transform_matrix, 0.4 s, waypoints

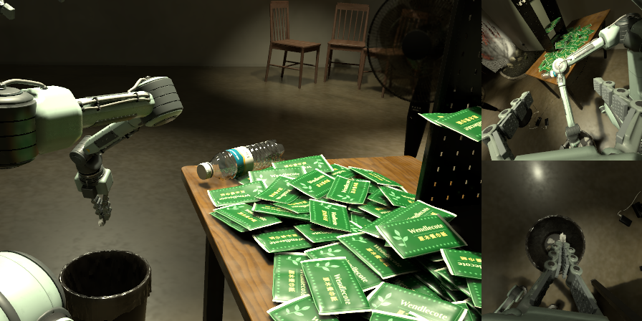R 594 101 502, 39 15 -91, 36 -93 0, 1. L 399 71 1069, 4 -90 -44, -97 7 -24, 116. Camera -359 -824 1161, 83 44 -35, 48 -87 6
right matrix: 0.847 0.359 0.391 0.594 0.327 -0.933 0.150 0.101 0.419 0.001 -0.908 0.502; gripper: 0.001
left matrix: -0.250 -0.967 0.044 0.399 -0.432 0.071 -0.899 0.071 0.866 -0.244 -0.436 1.069; gripper: 0.116

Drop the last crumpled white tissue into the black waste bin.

right matrix: 0.847 0.360 0.391 0.595 0.327 -0.933 0.150 0.102 0.419 0.001 -0.908 0.503; gripper: 0.041
